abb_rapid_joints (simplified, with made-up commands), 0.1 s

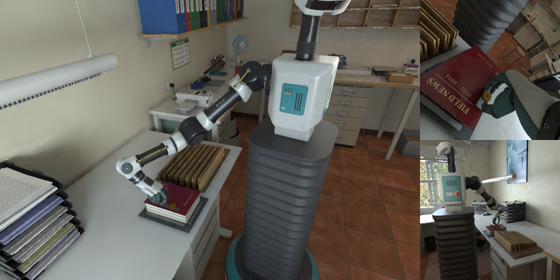R joints 36 33 39 53 -107 -133, 381 -462 97, 0 0 -100, -33 94 0, 32, tips 15 24 125, 24 70 126, 6 70 126, -10 40 66, -21 39 59. Torso joints 439. Base. Camera 882 179 864, -71 -48 -51, -54 84 -4
MoveAbsJ [36.3,33.3,38.6,52.8,-107.2,-133.3], v10, fine, tool0;
g_MoveTo 31.7;
Set_thumb [15.1,23.6,124.6];
Set_index [23.8,70.3,125.8];
Set_middle [6.4,70.3,125.6];
Set_ring [-9.7,39.9,65.8];
Set_little [-21.5,38.9,59.3];
Set_torso [439.1];
Set_base [0.0,0.0,0.0];

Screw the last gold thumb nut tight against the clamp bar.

MoveAbsJ [35.6,33.4,39.6,53.3,-107.4,-132.8], v40, fine, tool0;
g_MoveTo 31.8;
Set_thumb [15.1,22.9,124.5];
Set_index [23.8,70.9,125.8];
Set_middle [6.4,71.0,125.7];
Set_ring [-9.7,39.9,66.0];
Set_little [-20.7,39.6,59.4];
